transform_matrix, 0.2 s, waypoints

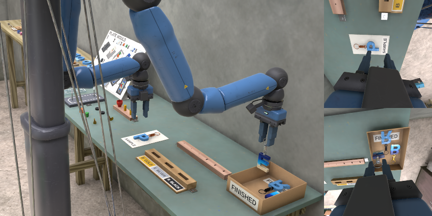R 548 -304 183, 0 0 -100, 7 -100 0, 25. L 345 196 128, 0 0 -100, -99 17 0, 40. Base. Camera -550 -1223 860, 53 75 -38, 83 -56 5
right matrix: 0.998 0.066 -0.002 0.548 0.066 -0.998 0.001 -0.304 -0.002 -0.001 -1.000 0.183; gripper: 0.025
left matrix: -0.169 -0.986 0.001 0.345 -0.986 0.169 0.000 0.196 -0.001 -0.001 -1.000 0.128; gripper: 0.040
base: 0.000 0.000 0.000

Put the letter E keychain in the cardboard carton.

right matrix: 0.998 0.066 -0.002 0.547 0.066 -0.998 0.001 -0.303 -0.002 -0.001 -1.000 0.174; gripper: 0.024
left matrix: -0.174 -0.985 0.002 0.346 -0.985 0.174 0.000 0.195 0.000 -0.002 -1.000 0.128
